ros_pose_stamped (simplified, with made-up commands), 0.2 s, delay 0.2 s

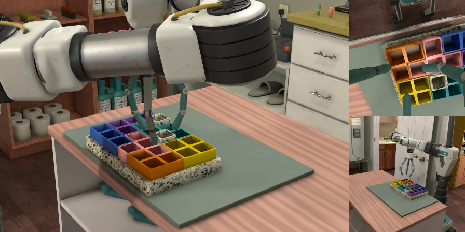R 375 -155 134, 13 3 -99, 66 75 11, 64, tips 0 -39 200, 33 19 200, -33 19 200. Camera -177 -1044 605, 51 77 -39, 83 -55 0
pose: {position: {x: 0.3749, y: -0.1546, z: 0.1341}, orientation: {x: 0.355, y: 0.932, z: 0.039, w: 0.056}}
gripper: {position: 0.0643}
thumb: {thumb_x: 0.0000, thumb_y: -0.0392, thumb_z: 0.1998}
index: {index_x: 0.0331, index_y: 0.0193, index_z: 0.1997}
middle: {middle_x: -0.0330, middle_y: 0.0193, middle_z: 0.1995}

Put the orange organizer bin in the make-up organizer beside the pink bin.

pose: {position: {x: 0.4308, y: -0.1454, z: 0.1851}, orientation: {x: 0.347, y: 0.916, z: 0.099, w: 0.175}}
gripper: {position: 0.0902}
thumb: {thumb_x: 0.0000, thumb_y: -0.0513, thumb_z: 0.1998}
index: {index_x: 0.0448, index_y: 0.0258, index_z: 0.1997}
middle: {middle_x: -0.0446, middle_y: 0.0259, middle_z: 0.1995}
